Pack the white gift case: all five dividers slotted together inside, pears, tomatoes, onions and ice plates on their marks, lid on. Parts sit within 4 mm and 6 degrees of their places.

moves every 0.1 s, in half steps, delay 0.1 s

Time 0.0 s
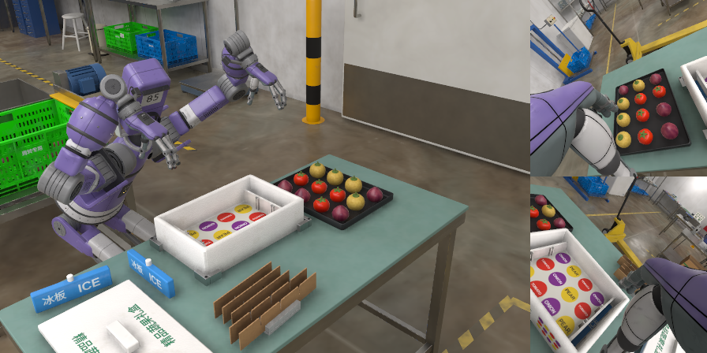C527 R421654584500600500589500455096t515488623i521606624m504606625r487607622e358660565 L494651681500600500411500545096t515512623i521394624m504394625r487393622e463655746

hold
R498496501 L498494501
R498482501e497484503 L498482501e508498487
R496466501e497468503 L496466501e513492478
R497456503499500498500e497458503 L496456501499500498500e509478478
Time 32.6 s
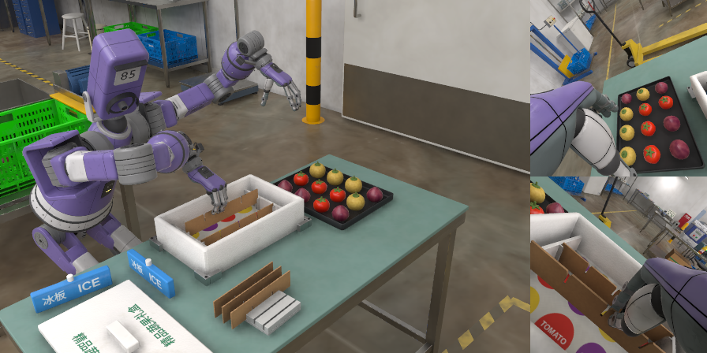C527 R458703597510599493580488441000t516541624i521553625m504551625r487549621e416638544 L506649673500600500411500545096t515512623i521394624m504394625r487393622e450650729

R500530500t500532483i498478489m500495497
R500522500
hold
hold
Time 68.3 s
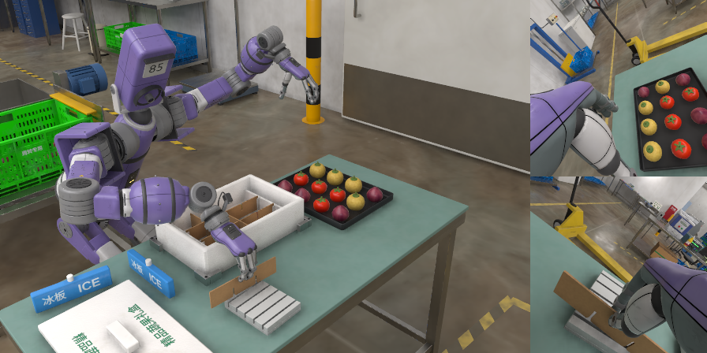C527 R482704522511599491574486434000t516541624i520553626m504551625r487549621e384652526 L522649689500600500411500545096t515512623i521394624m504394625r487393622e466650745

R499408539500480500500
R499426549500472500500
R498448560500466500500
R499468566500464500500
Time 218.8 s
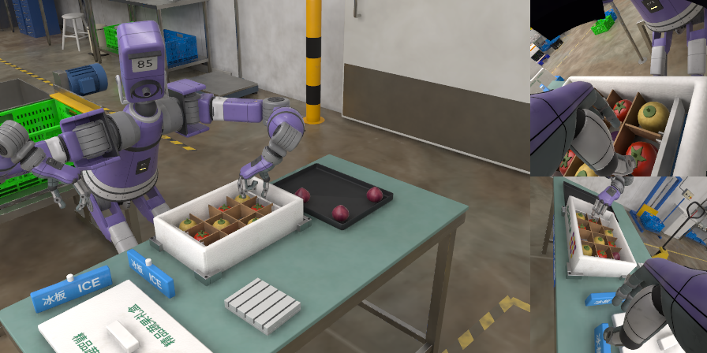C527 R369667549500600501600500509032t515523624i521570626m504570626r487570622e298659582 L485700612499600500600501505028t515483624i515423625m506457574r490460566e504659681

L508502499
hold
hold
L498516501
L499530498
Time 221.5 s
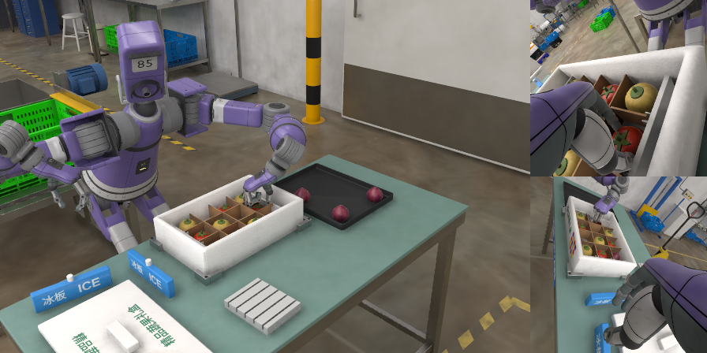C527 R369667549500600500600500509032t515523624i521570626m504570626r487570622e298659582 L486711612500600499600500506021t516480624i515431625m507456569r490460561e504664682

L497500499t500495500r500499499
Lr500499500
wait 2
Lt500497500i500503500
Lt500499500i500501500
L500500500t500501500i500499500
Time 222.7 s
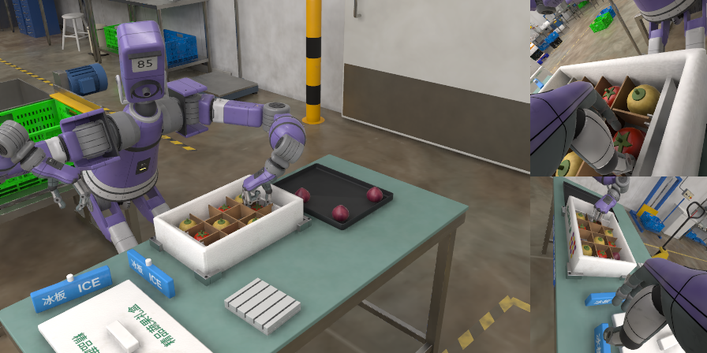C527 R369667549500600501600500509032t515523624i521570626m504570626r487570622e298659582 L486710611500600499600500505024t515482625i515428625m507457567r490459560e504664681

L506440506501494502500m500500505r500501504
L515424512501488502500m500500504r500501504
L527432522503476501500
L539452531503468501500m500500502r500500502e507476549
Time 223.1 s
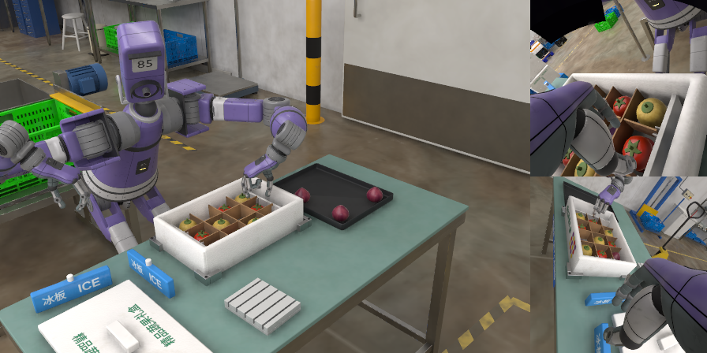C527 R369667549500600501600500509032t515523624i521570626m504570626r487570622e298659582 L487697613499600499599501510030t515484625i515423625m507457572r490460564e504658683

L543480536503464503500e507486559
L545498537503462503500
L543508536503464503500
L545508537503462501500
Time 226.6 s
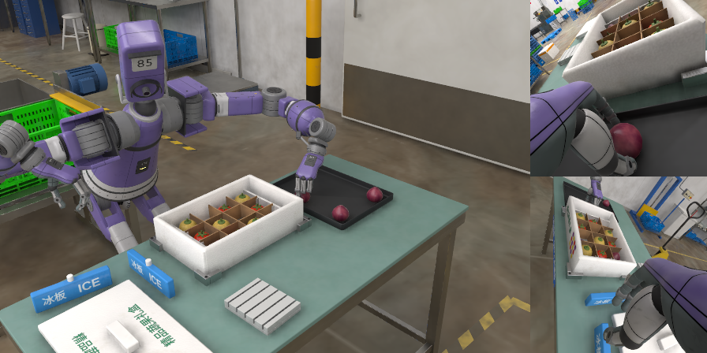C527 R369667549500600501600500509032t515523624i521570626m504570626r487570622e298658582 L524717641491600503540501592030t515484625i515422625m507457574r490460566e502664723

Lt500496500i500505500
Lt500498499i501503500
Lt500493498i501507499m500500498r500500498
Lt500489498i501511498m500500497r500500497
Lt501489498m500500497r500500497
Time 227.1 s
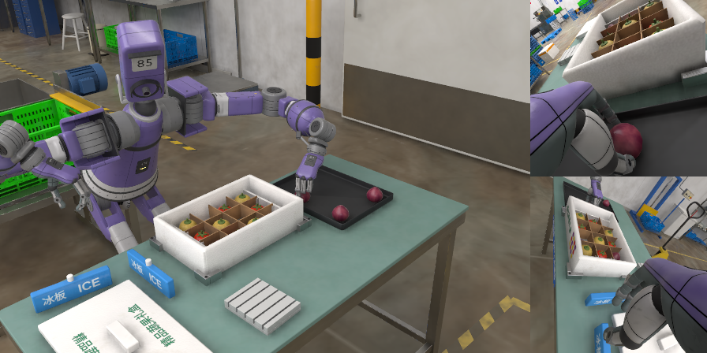C527 R369667549500600501600500509032t515523624i521570626m504570626r487570622e298658582 L524717641491600503540501592027t515482624i515425625m507457573r490460565e502663723

Lt501488498i501512498m500500497r500500497
Lm500500497r500500497
Lm500500497r500500497
Lm500500497r500500497
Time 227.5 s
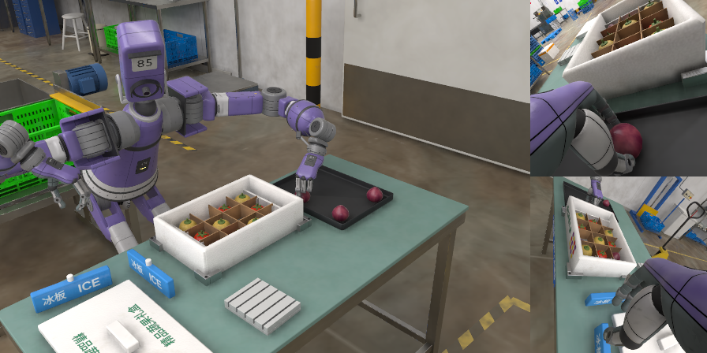C527 R369667549500600501600500509032t515523624i521570626m504570626r487570622e298658582 L524717641491600503540501592026t515482624i515425625m507457569r490460561e502664723

L500494500
L500484500m500500497r500499497e501488502
L499470498
L497458497m500500497
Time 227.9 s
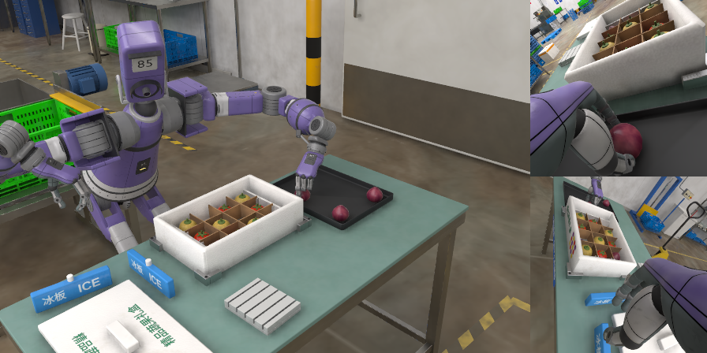C527 R369667549500600501600500509032t515523624i521570626m504570626r487570622e298658582 L524714641491600503540501592026t515482624i515425625m507457566r490459557e502662723

L490436495500498500500m500499498r500499499
L480420490500496500500
L458414479500494500500
L439424467500490500500
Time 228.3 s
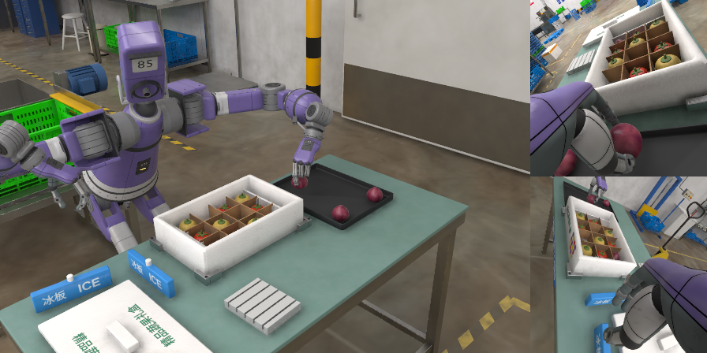C527 R369667549500600500600500509032t515523624i521570626m504570626r487570622e298659582 L520700640491600503538501593026t515482624i515425625m507456563r490458556e502659723

L422442456500488500500e501474497
L412464451501488502500
L405480449501486502500
L400490447499486503500
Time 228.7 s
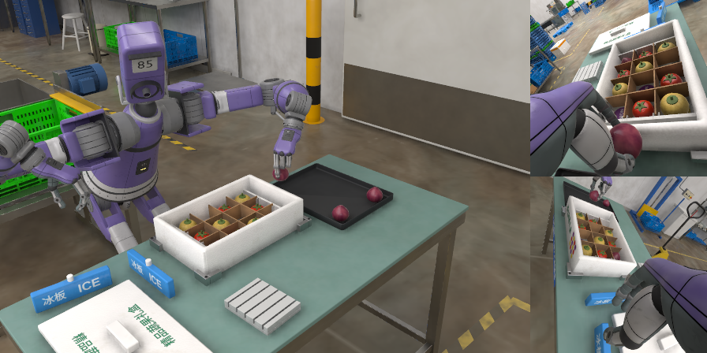C527 R369667549500600501600500509032t515523624i521570626m504570626r487570622e298659582 L503689630491600503530500595026t515482624i515425625m507456563r490458556e502654722

L400494447498486501500
L403494448498486501500
L404494447501486502500e511480447
L404494447501486502500e507470436
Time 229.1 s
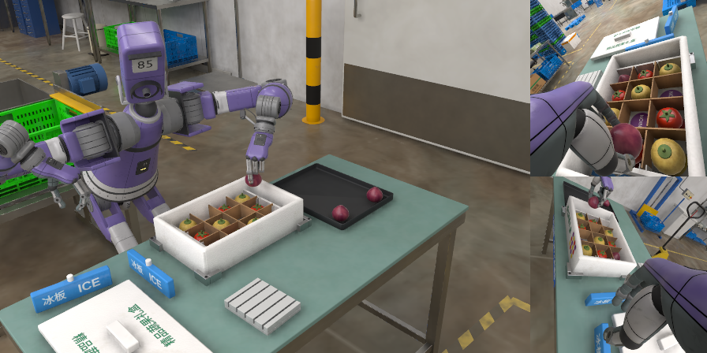C527 R369667549500600500600500509032t515523624i521570626m504570626r487570622e298659582 L482688619490600501520501598026t515482624i515425625m507456563r490458556e504652715

L402494446498484501500
L403498448498484501500
L405504449499486503500
L411514454501486502500
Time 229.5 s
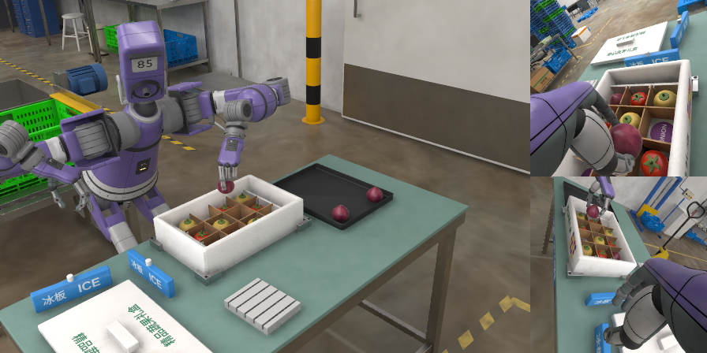C527 R369667549500600500600500509032t515523624i521570626m504570626r487570622e298659582 L460687607490600500509501600026t515482624i515425625m507456563r490458556e505646699

L434532464500490500500e491496429
L458548477498494501500e494508453
L482548492
L495536498
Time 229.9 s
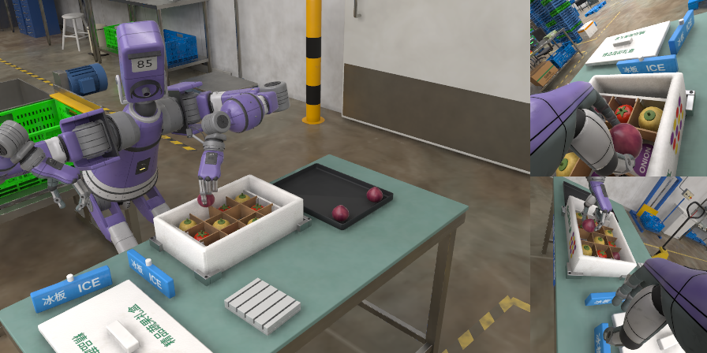C527 R369667549500600500600500509032t515523624i521570626m504570626r487570622e298658582 L448694600490599500503500600026t515482624i515425625m507456563r490458556e503645683

L500520500
hold
hold
hold
L500514500500498500500
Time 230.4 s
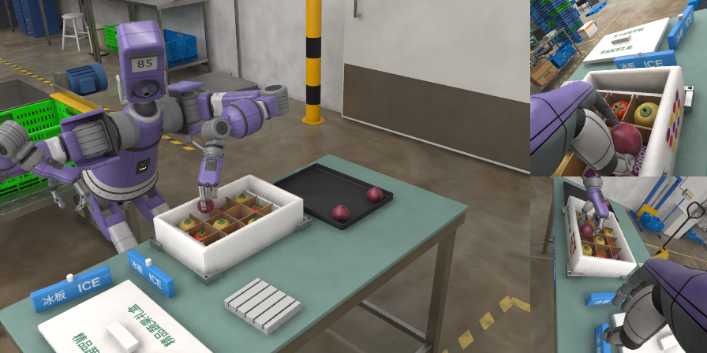C527 R369667549500600501600500509032t515523624i521570626m504570626r487570622e298658582 L448699600489599499503501600026t515482624i515425625m507456563r490458556e503648682

L500530500
L500540500499498498500
L500540500
L500536500500500500500
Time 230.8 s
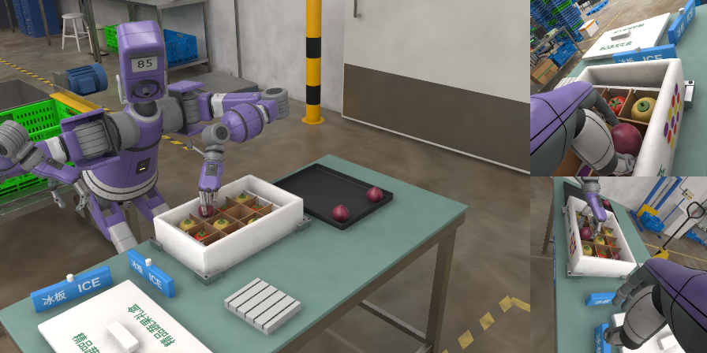C527 R369667549500600501600500509032t515523624i521570626m504570626r487570622e298658582 L448704600490599499501501600026t515482624i515425625m507456563r490458556e503652681

L500530500
L500524500
L500520500
hold
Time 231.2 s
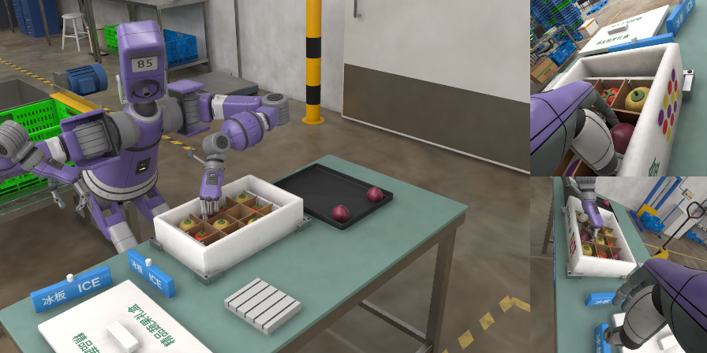C527 R369667549500600501600500509032t515523624i521570626m504570626r487570622e298658582 L448710600490599499501501600026t515482624i515425625m507456563r490458556e504656681

L499508503t503488499m500499499r500499500
Le500496500
hold
hold
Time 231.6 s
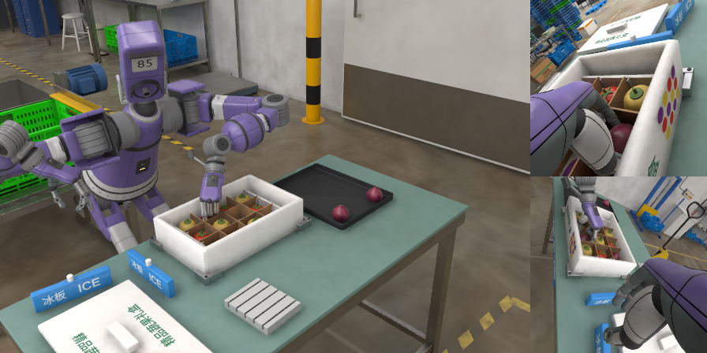C527 R369667549500600501600500509032t515523624i521570626m504570626r487570622e298658582 L448712600490599499502501600027t514482624i515426625m507455563r490457556e504656681

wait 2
Lt503491499i500508499
L499500503t501497500i500503500
Lt500501500i500499500
L500498500t500501500i500499500
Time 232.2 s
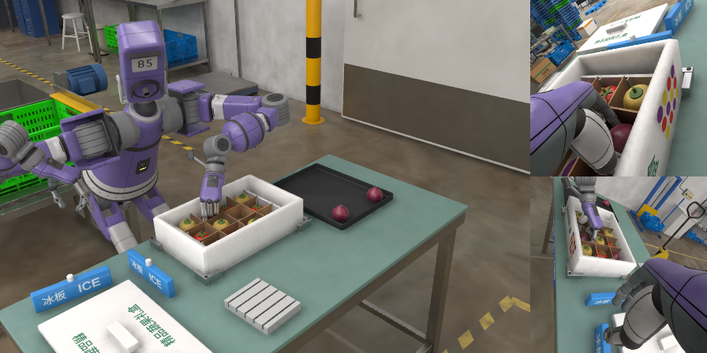C527 R369667549500600501600500509032t515523624i521570626m504570626r487570622e298658582 L448712600489599500502501600028t514482625i515425626m507455562r490457556e504656681

L500492500t501502500i500498500
L498484501t501503500i500497500
L498470501i500496500
L502460499499496498500t500503500
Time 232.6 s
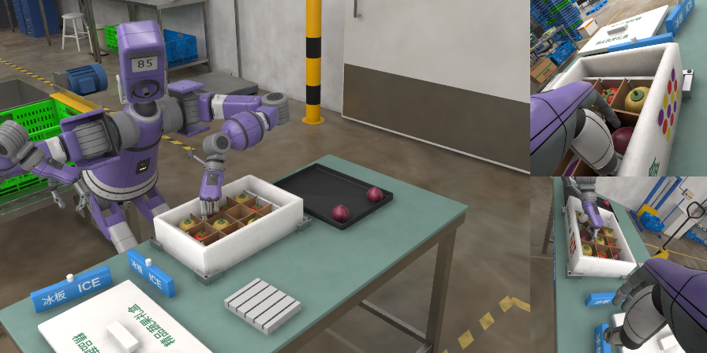C527 R369667549500600501600500509032t515523624i521570626m504570626r487570622e298658582 L448710600490599499502501600031t514485625i515423626m507455562r490457556e504655681

L504442492500488500500i500500499m500500501r500500501
L505432485500480500500i500501500m500501504r500501503
L506450476502472499500t501499500m500501506r500502506e490462474
L509478471501464497500m500500506r500502507e484470461
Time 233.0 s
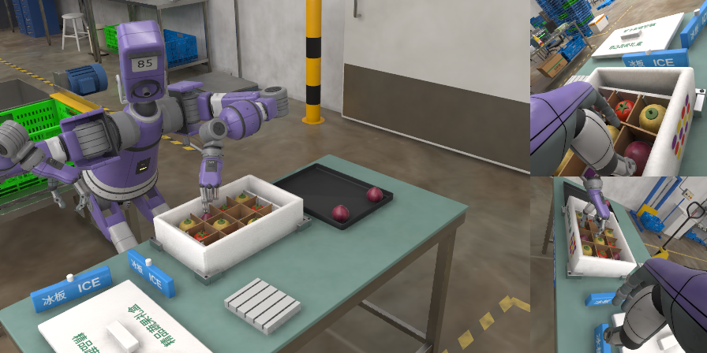C527 R369667549500600500600500509032t515523624i521570626m504570626r487570622e298658582 L448699598490599498494501600033t514487625i515422625m507455564r490457557e503649680

L508496469499462498500m500500506
L508502469500462500500m500501505r500501504
L511504471500462500500m500501504
L509506471499462498500i500499500
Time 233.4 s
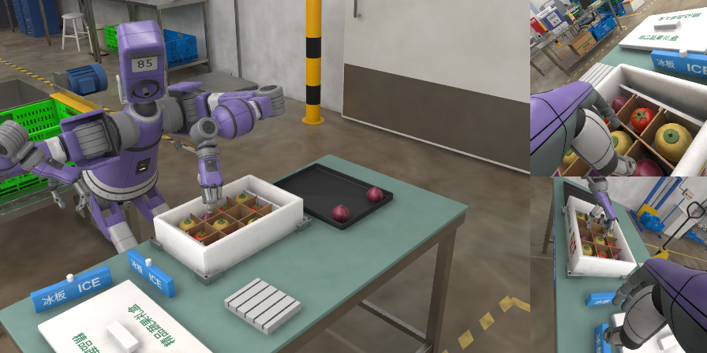C527 R369667549500600500600500509032t515523624i521570626m504570626r487570622e298658582 L450696592491600496466500594032t515486625i515422626m507456572r490459564e500645671

L508506469501460497500
L508504469502462499500e475490456
L509504471500462500500e474492456
L509504471499462498500e472492457
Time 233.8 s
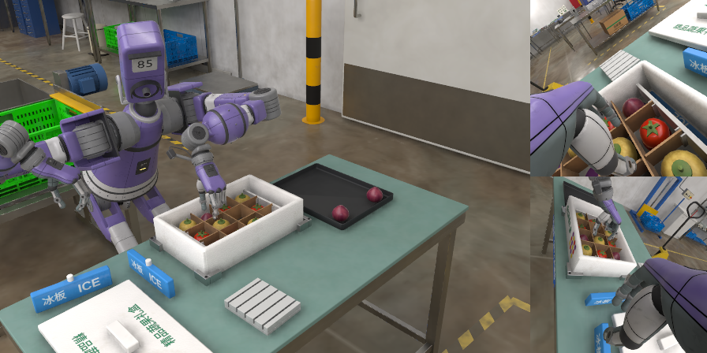C527 R369667549500600500600500509032t515523624i521570626m504570626r487570622e298659582 L453698584493600495438500578032t515486625i515421626m507457574r490460566e495644662

L508504469499462498500
L508504469501462497500
L508502469501462497500
L509504471500462500500
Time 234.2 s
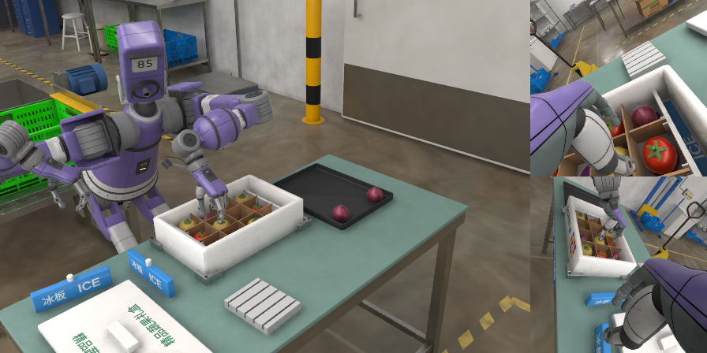C527 R369667549500600500600500509032t515523624i521570626m504570626r487570622e298659582 L455698578496600494418500558032t515486625i515421626m507457574r490460566e488643652

L509506471500462500500
L510504469499460498500
L508504469501462497500
L508504469502462499500e456502461
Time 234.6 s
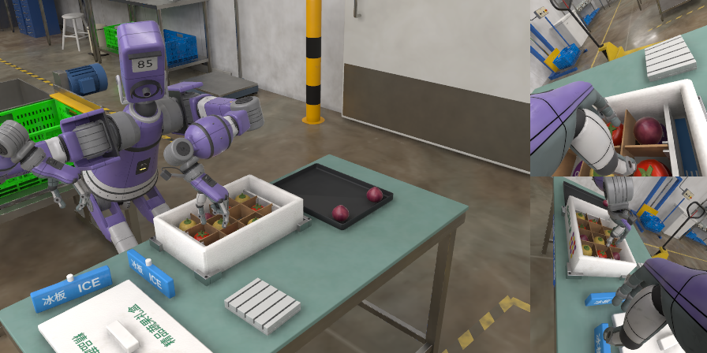C527 R369667549500600500600500509032t515523624i521570626m504570626r487570622e298659582 L457699571498600493405500531032t515486625i515421626m507457574r490460566e481645643

L509504471500464500500
L509502471499466498500
L506504476499468498500
L505504479499474498500
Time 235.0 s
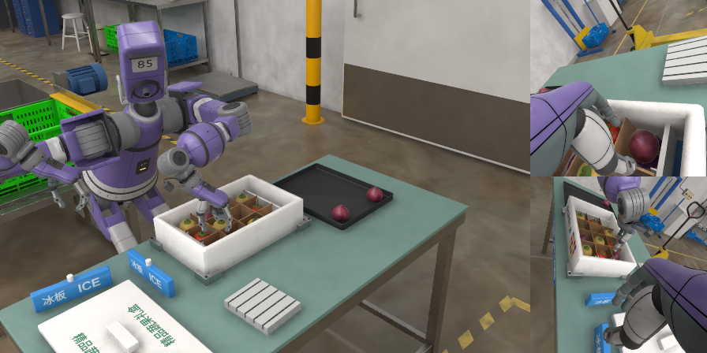C527 R369667549500600500600500509032t515523624i521570626m504570626r487570622e298659582 L459700565500600494400500504032t515486625i515421626m507457574r490460566e472647635

L505502483499480498500
L503502490500486500500
L501500496
L499500498
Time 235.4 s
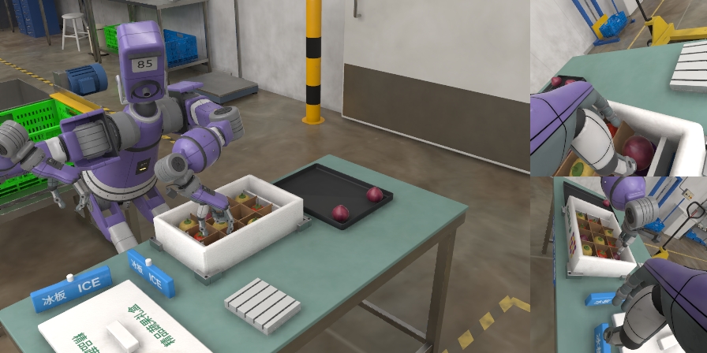C527 R369667549500600500600500509032t515523624i521570626m504570626r487570622e298659582 L459701562501600494400501491032t515486625i515421626m507457574r490460566e465648631

hold
hold
L499514498499500498500t501497499i500503499
L497530499t501492499i501507499m500500499r500500499
L497538499501500497500t500499500i500501500m500500501r500500501
